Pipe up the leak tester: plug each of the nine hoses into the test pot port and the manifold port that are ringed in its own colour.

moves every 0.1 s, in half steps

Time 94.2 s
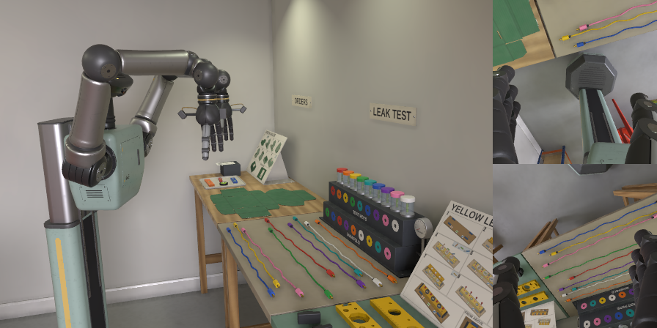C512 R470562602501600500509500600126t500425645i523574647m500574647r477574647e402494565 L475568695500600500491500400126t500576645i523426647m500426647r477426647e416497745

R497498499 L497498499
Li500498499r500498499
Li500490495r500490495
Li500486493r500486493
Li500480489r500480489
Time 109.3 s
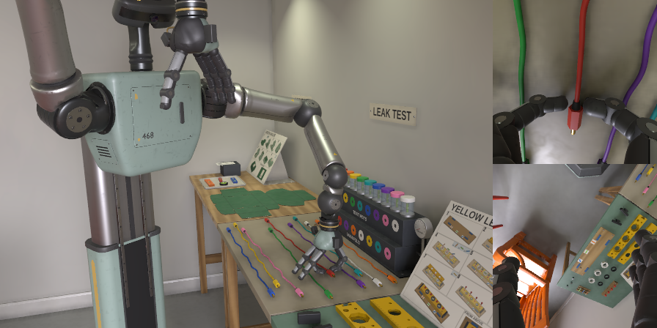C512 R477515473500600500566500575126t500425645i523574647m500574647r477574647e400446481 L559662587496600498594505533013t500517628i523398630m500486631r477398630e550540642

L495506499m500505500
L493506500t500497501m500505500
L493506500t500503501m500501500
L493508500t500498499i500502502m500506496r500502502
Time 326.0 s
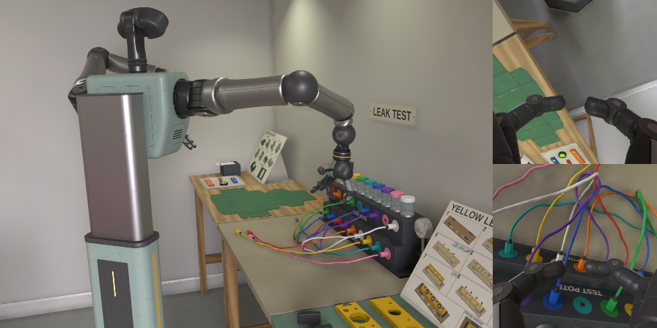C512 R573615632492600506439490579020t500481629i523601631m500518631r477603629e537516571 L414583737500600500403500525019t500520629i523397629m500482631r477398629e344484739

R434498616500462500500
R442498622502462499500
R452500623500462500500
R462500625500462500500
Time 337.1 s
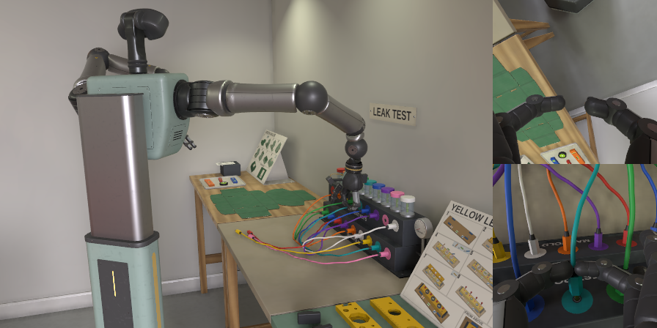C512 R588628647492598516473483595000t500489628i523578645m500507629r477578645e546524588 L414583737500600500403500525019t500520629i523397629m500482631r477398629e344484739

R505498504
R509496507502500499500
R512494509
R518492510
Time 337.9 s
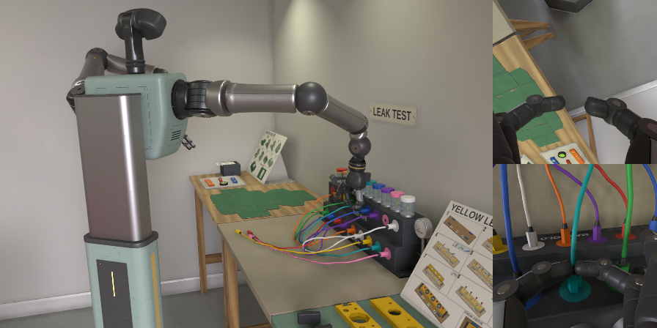C512 R592627649492598515473483595001t500489629i523578645m500507630r477578645e548525592 L413583737500600500403500525019t500520629i523397629m500482631r477398629e344484739

R535498516m500480485
R536494518
R539492519
R541490518504500495500
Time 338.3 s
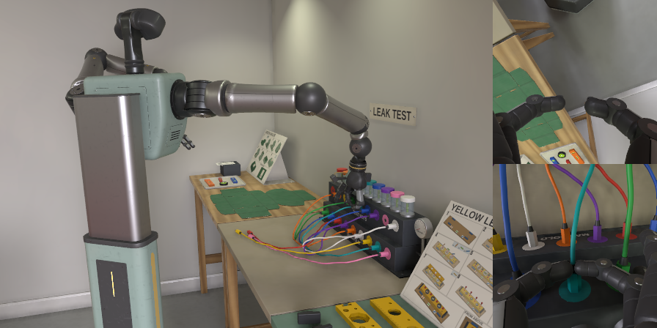C512 R592627649491599514473484595001t500489629i523578645m500507631r477578645e549526594 L412582737501600500403500525019t500520629i523397629m500482631r477398629e344484739

R538488517
R526492513t500514490m500479484
R511498507
R499500503
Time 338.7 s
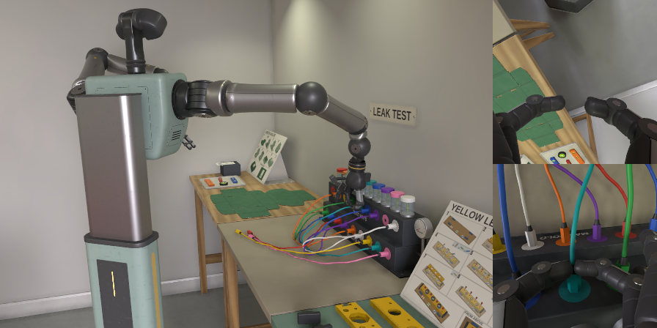C512 R592627649493598516473483595000t500488629i523578645m500507631r477578645e548525592 L413583737500600500403500525019t500520629i523397629m500482631r477398629e345484739

R491500501
R491500501
hold
hold
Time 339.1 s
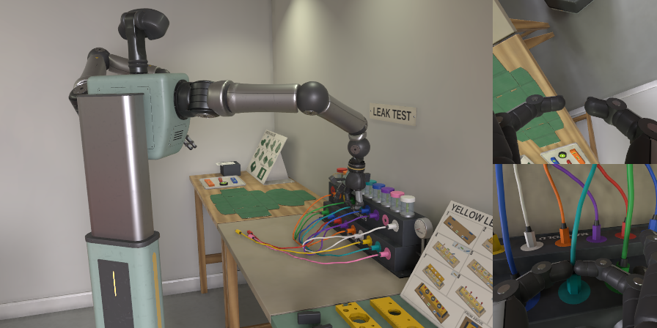C512 R591628649493598516473482595000t500489629i523578645m500507630r477578645e547524590 L414583737500600500403500525019t500520629i523397629m500482631r477398629e345484739

hold
R496498500t500514491m500480485
R497496499500500500500t500509494i500506497m500486490r500506497
Rt500500498i500514492m500500497r500514492
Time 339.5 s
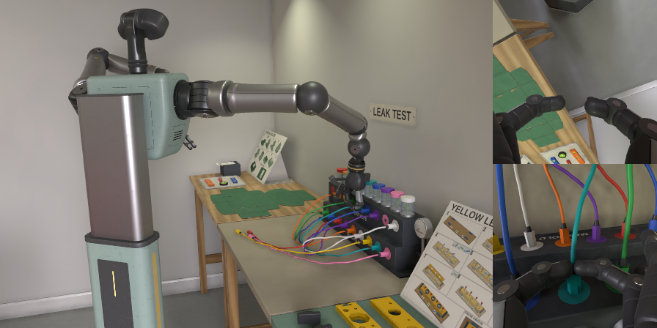C512 R591627649493598516473482595001t500489629i523581644m500507630r477580644e547524590 L414583737500600500403500525019t500520629i523397629m500482631r477398629e344484739

R497494499t500493500i500522485m500510500r500519489
R495480499t500492500m500511500r500515490
R490462499t500492501i500512491m500511501r500511492
R473446505500496500500t500496501m500505501r500508494
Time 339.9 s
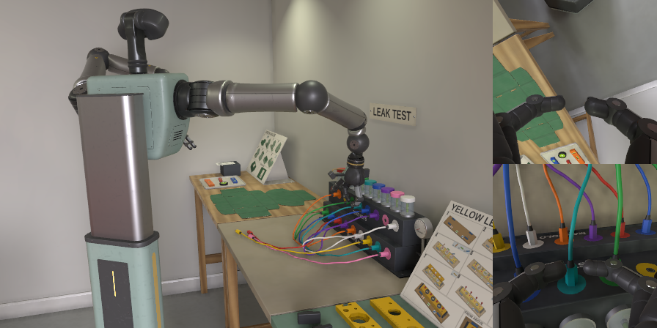C512 R590622649493598516473482595019t500481629i523601630m500517630r477598632e546523588 L414583737500600500403500525019t500520629i523397629m500482631r477398629e344484739

R450442513500490500500i500503498e489498474 Le504500502
R422460525500472500500
R401482537500454500500
R395494539497446499500
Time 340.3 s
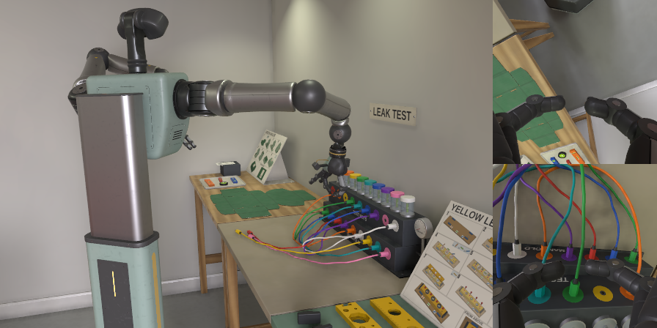C512 R572615655490599514449483584020t500480629i523603629m500518631r477603629e544523584 L414583737500600500403500525019t500520629i523397629m500482631r477398629e344484739

R394498541499442498500
R398504539500442500500
R397512538500442500500
R399520537500442500500
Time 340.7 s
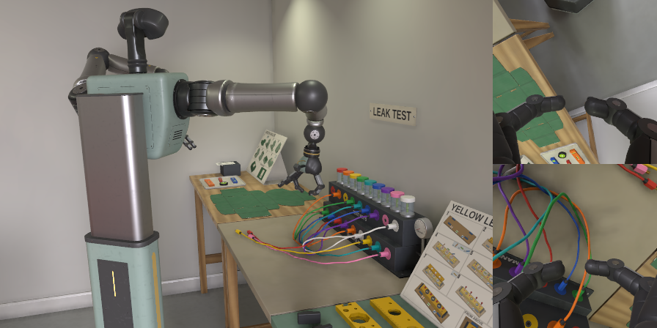C512 R549617664487599508417485554020t500480629i523603629m500518631r477603629e547523588 L414583737500600500403500525019t500520629i523397629m500482631r477398629e344484739

R400528536500444500500
R401536537500444500500
R405542535502442499500
R408546533502442499500
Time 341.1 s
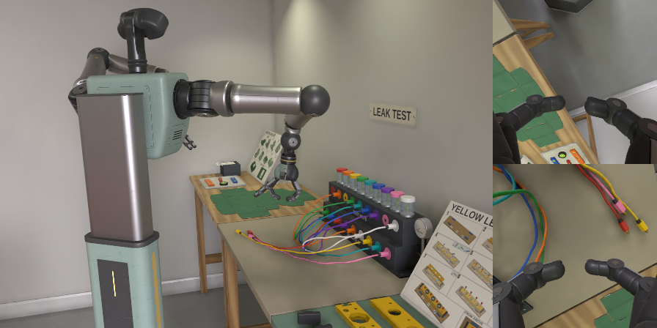C512 R528626672486599502402486513020t500480629i523603629m500518631r477603629e551527602 L414583737500600500403500525019t500520629i523397629m500482631r477398629e344484739

R409552531500444500500e514528594
R410554532502444499500e507534598
R413554533503446498500e499540600
R417552525502458499500e491540596
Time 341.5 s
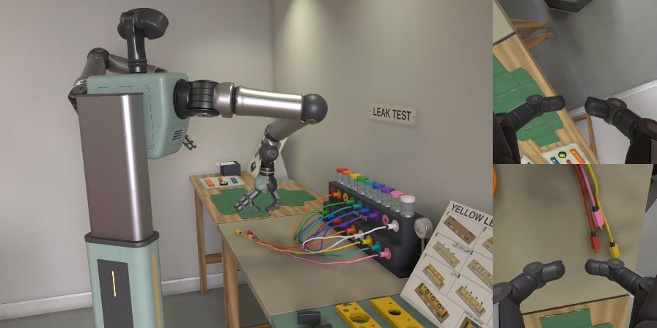C512 R509639679487599497405487473020t500480629i523603629m500518631r477603629e552535622 L414583737500600500403500525019t500520629i523397629m500482631r477398629e344484739

R426546525502472499500
R444534519500484500500
R460522512
R480510505
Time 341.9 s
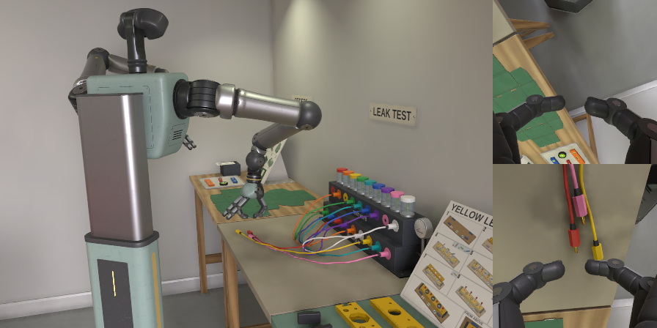C512 R498646683488599495408487463020t500480629i523603629m500518631r477603629e550541636 L414583737500600500403500525019t500520629i523397629m500482631r477398629e344484739

hold
hold
hold
R500508493499500503500
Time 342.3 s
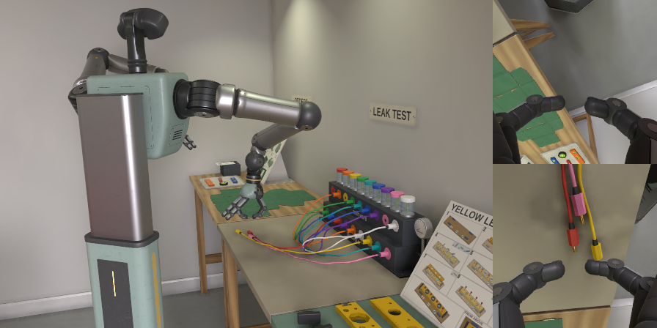C512 R498646683488599495408487463020t500480629i523603629m500518631r477603629e550542637 L414583737500600500403500525019t500520629i523397629m500482631r477398629e344484739

R501518486499498505500
R501530478496496509500
R502538476494496513500
R501542474495496515500
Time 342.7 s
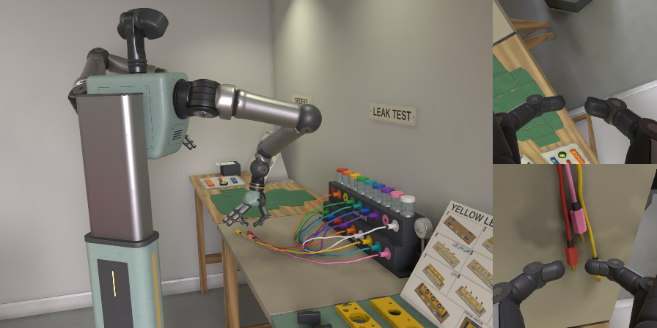C512 R499653679480598491410478461020t500480629i523603629m500518631r477603629e550544634 L414583737500600500403500525019t500520629i523397629m500482631r477398629e344484739

R500540477496496514500
R500532484498496508500
R499520494499498503500t500503500m500498500
R497512499t500506500m500495500
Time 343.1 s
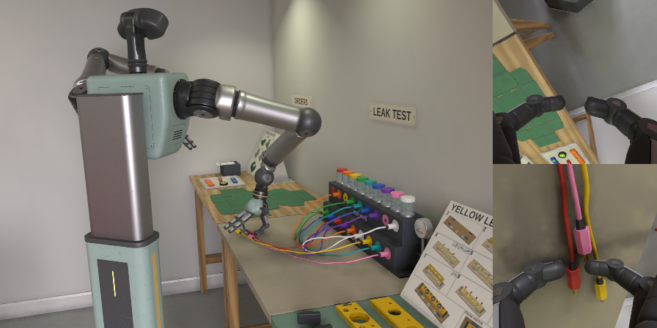C512 R499660676475596489413473460018t500481629i523603629m500517631r477603629e549547633 L414583737500600500403500525019t500520629i523397629m500482631r477398629e344484739

R497508499m500495500
R496508498t500505500m500495500
Rm500495500
R492508495t500503500m500495500
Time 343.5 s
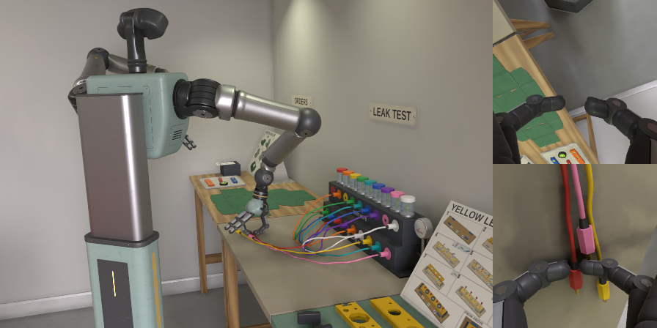C512 R500660677476597490412474460009t500486629i523603629m500512631r477603629e549547633 L414583737500600500403500525019t500520629i523397629m500482631r477398629e344484739

R492510495t500499500m500499500
Rt500503498i500498501m500492495r500498501
Rt500508495i500496504m500484489r500495504
R494500494t500512493i500494505m500480485r500494505
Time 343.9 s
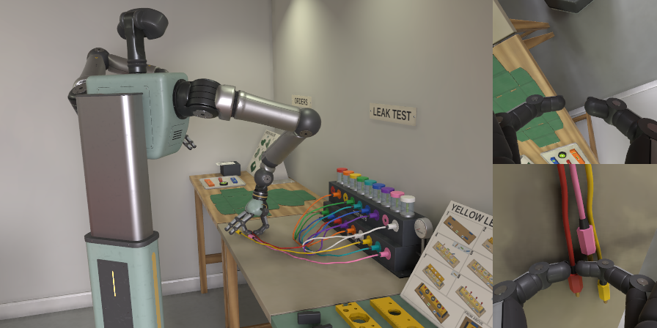C512 R499660676476597490412474460003t500487627i523600631m500507628r477600631e549547633 L414583737500600500403500525019t500520629i523397629m500482631r477398629e344484739

R494488494i500494505m500484489r500494505
R496472498t500510495i500494505m500484490r500494505
R497460499t500507498i500494505m500489495r500494505
R497454499t500504499i500493505m500492496r500493505
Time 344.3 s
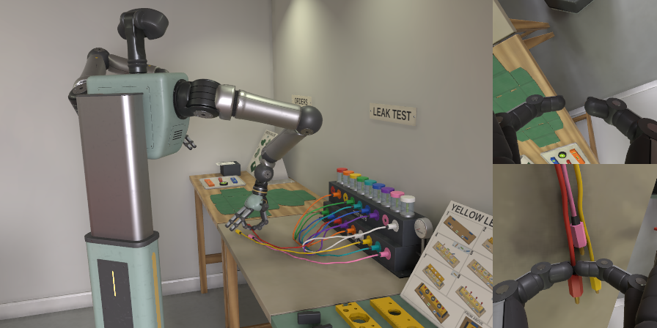C512 R499654676475596489413473460001t500488627i523593637m500507630r477593637e550545632 L414583737500600500403500525019t500520629i523397629m500482631r477398629e344484739

R497452499t500505499r500493504
R497456499t500506498m500491495
R497464499i500497502r500495503
R497480499i500497502r500493504
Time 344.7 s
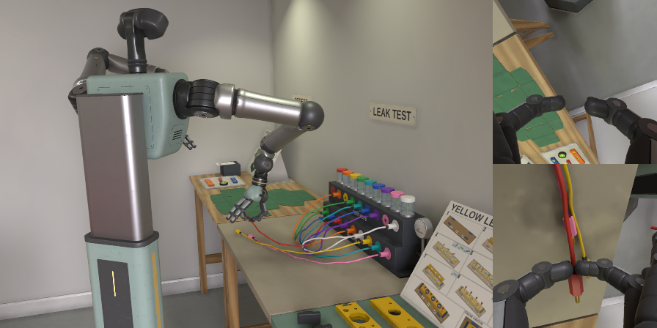C512 R499646676475596489413473460001t500489628i523588640m500508630r477586641e551541629 L414583737500600500403500525019t500520629i523397629m500482631r477398629e344484739

hold
hold
hold
hold
R503482501499504498500e503488501
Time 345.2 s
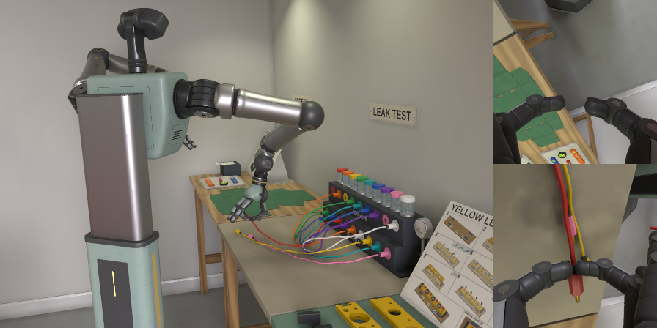C512 R499646676475596489413473460001t500489628i523586642m500508630r477581644e551541629 L414583737500600500403500525019t500520629i523397629m500482631r477398629e344484739

R506464503499512498500e505478492
R512450505499522498500
R518438508501534497500
R531430509500546496500
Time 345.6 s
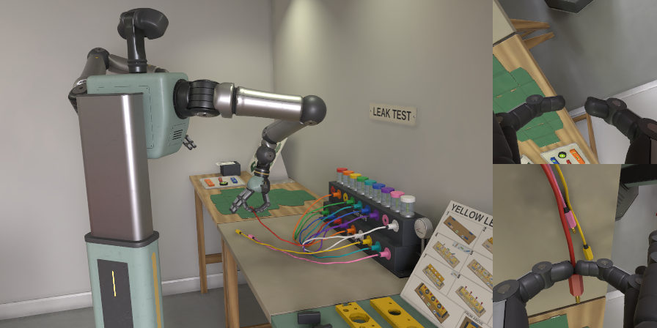C512 R502635677475597493407474475001t500489628i523586642m500508630r477581644e552535624 L414583737500600500403500525019t500520629i523397629m500482631r477398629e344484739

R541428511498552497500
R554434512498554497500
R563444516498554497500m500490494r500499500
R573454517498556497500t500507496m500488493
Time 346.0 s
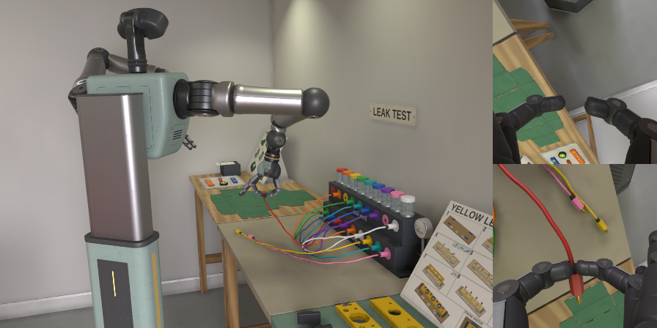C512 R514621680476597502404476515001t500489628i523586642m500508630r477580644e552529612 L414583737500600500403500525019t500520629i523397629m500482631r477398629e344484739

R579466516498556497500t500508495m500486491r500499500
R581474519498556497500t500510494m500484489r500498501
R580480522496556498500t500511493m500482487
R581488527495556496500t500508496m500487492r500498501
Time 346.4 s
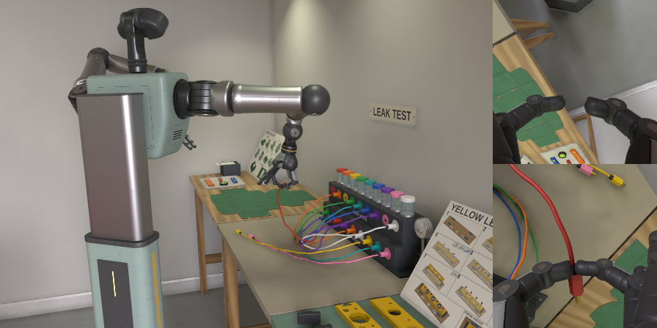C512 R532615685480598510419478554001t500489628i523586642m500508630r477578645e552527607 L414583737500600500403500525019t500520629i523397629m500482631r477398629e344484739

R581490531497556495500t500506497m500490494
R580494537498556497500
R576502539496554498500
R577510543496554498500t500507496m500488493
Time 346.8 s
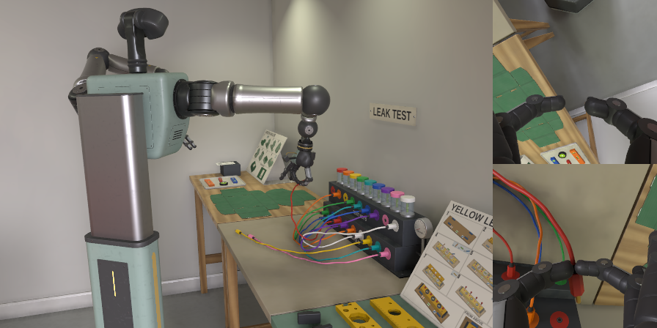C512 R551615693487598514449481584001t500489629i523586642m500508631r477577645e552527612 L414583737500600500403500525019t500520629i523397629m500482631r477398629e344484739

R578518545496550498500t500506497m500490494e503506556
R568538536499534498500t500507496m500487492e503510556
R552552525501514497500t500509495m500485491
R535550512t500510494m500483489
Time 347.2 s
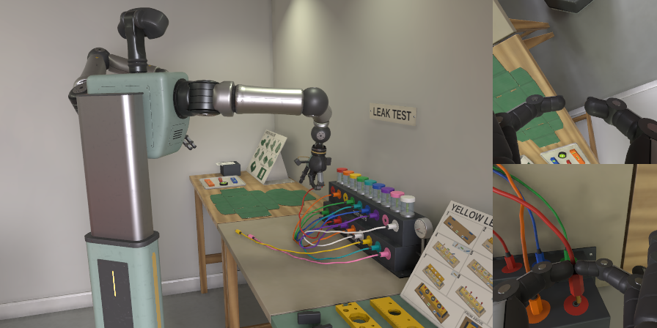C512 R566623701491598515473483595001t500489629i523586642m500508631r477577645e553530623 L414583737500600500403500525019t500520629i523397629m500482631r477398629e344484739

R518536503t500512493m500482487
R505518497t500511493m500482488
R496504498t500507496i500499500m500488492r500498500
Rm500489493r500499500
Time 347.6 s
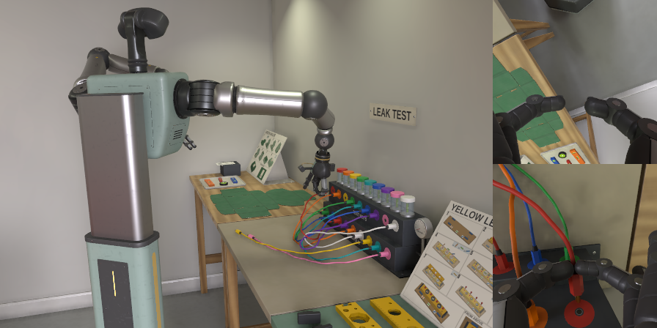C512 R569628702491598515473483595000t500489629i523586642m500507631r477577646e553532625 L414583737500600500403500525019t500520629i523397629m500482631r477398629e344484739

R497498499i500499500
R500498500i500497501r500501500
R508496502i500496502
R514494504
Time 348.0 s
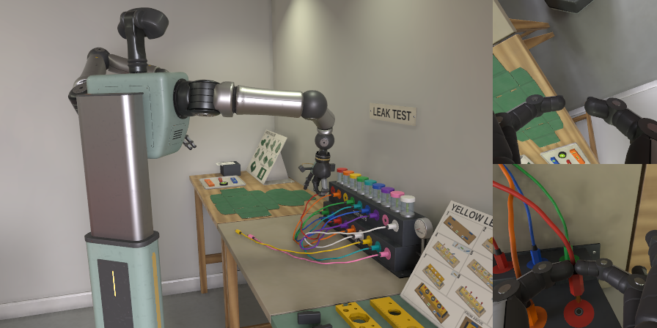C512 R570628702491598515473483595000t500489629i523583643m500508631r477577645e553532625 L414583737500600500403500525019t500520629i523397629m500482631r477398629e344484739

R514492504i500496502r500501500
R513494502
R510498501
R508502502
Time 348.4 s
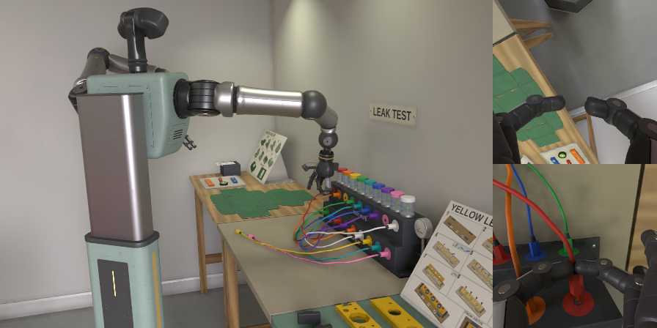C512 R573628703491598515473483595000t500489629i523579645m500508631r477578645e552532627 L414583737500600500403500525019t500520629i523397629m500482631r477398629e344484739

R505498504
R505494504
R506488506i500499500m500488493
R511486507t500509495m500486491
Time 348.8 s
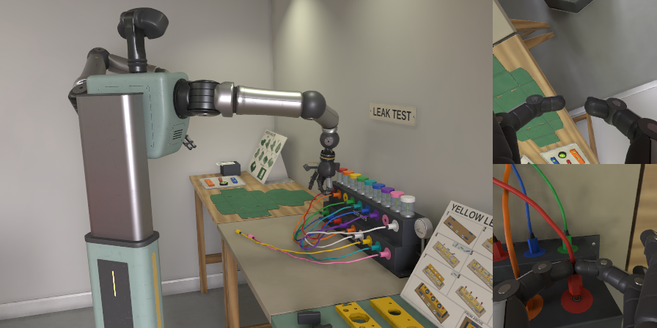C512 R575628704491598515473483595001t500489629i523579645m500507631r477578645e552532629 L414583737500600500403500525019t500520629i523397629m500482631r477398629e344484739

R518484510t500510493m500484489
R521486511t500512492m500482487
R526488508t500513491m500480485
R532490507t500515490m500478484
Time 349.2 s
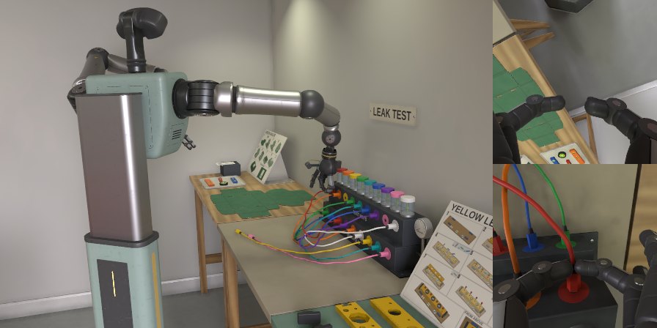C512 R576626705490598514472483595001t500489630i523578645m500507631r477578645e552532632 L413583737500600500403500525019t500520629i523397629m500482631r477398629e344484739

R537494511t500515489m500478483
R534494515t500516489m500478483
R536492518m500477482
R538488522
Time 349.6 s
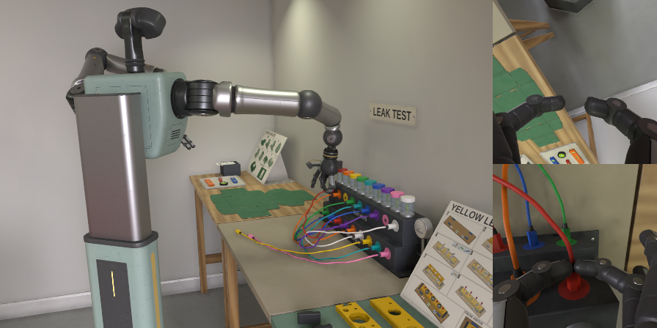C512 R577626705490599514472484595001t500488631i523578645m500507632r477578645e551533635 L412582737500600500403500525019t500520629i523397629m500482631r477398629e344484739

R540486521
R542484517t500518487
R542484512
R543486510
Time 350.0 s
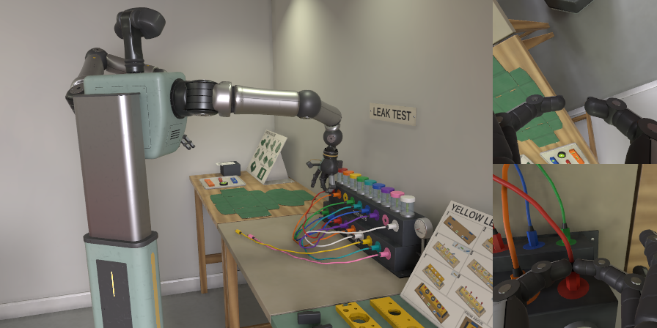C512 R577626705489599513473484595000t500488632i523578645m500506633r477578645e551533635 L412583737500600500403500525019t500520629i523397629m500482631r477398629e345484739

R544490511
R539494512
R527496510
R511496507
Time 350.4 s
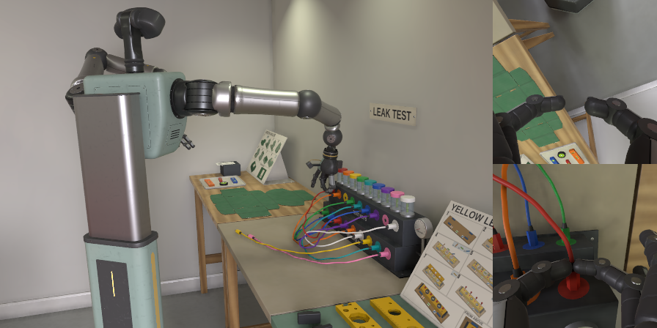C512 R577626705490599514473484595000t500488632i523578645m500506633r477578645e552533634 L412582737500600500403500525019t500520629i523397629m500482631r477398629e345484739

R501498502
R493500500502500499500
R493498500
hold
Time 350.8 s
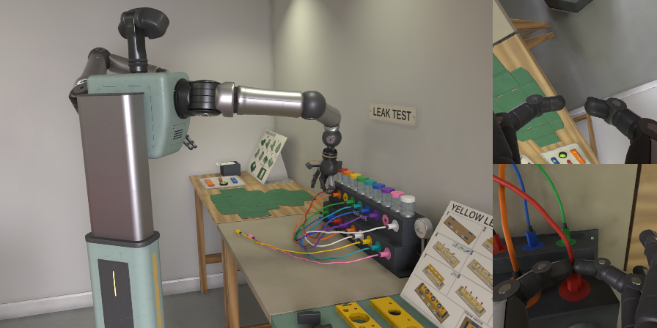C512 R577626705491598515473483595000t500488631i523578645m500506632r477578645e552532631 L414583737500600500403500525019t500520629i523397629m500482631r477398629e345484740

hold
hold
R496496500t500517488
R498496501500500500500t500512491i500506497m500485487r500506497
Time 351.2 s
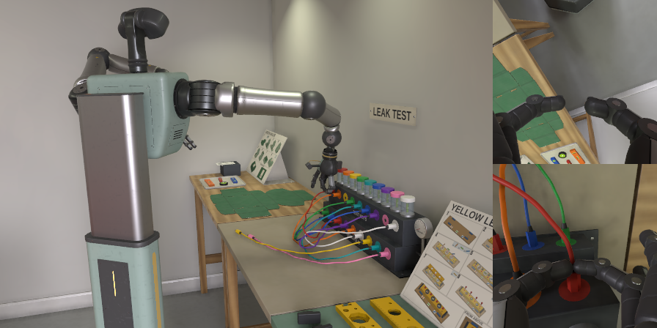C512 R577626705491598515473483595000t500489631i523578645m500506632r477578645e552532630 L414583737500600500403500525019t500520629i523397629m500482631r477398629e344484739

Rt500501496i500514492m500499494r500514492
R498492501t500493499i500521487m500510498r500522486
R496478500t500491500i500515491m500512499
R490462499t500492500i500510493m500511501r500512491
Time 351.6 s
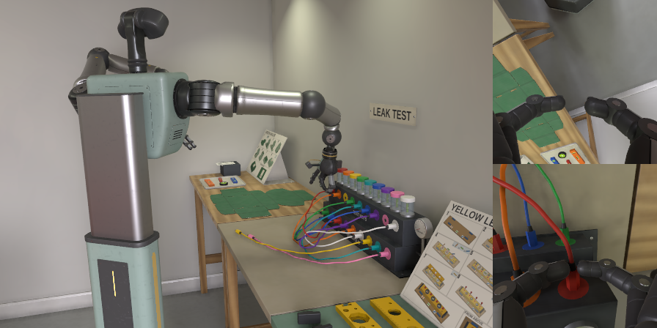C512 R577625705491598515473483595011t500484629i523596634m500513630r477597634e552532630 L414583737500600500403500525019t500520629i523397629m500482631r477398629e344484739

R470452492500496500500t500495499i500506495m500505500r500505495
R448448487499488498500t500499499m500501500r500503497
R427462483499472498500e506482478
R412482480497454499500r500504496
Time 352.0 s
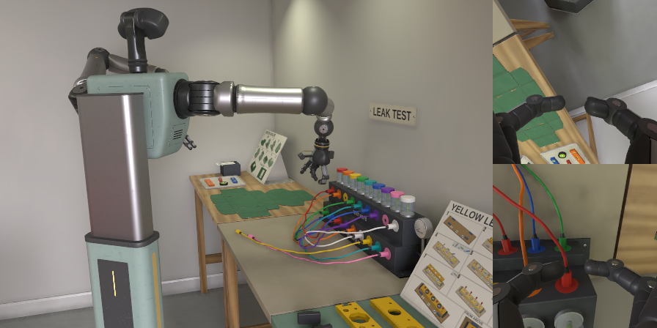C512 R566615703491599514463484591020t500480629i523602630m500518630r477600632e553528624 L414583737500600500403500525019t500520629i523397629m500482631r477398629e344484739

R408494482497446499500i500501499r500504496
R409498484497446499500
R409502484496446498500
R411506483498446497500
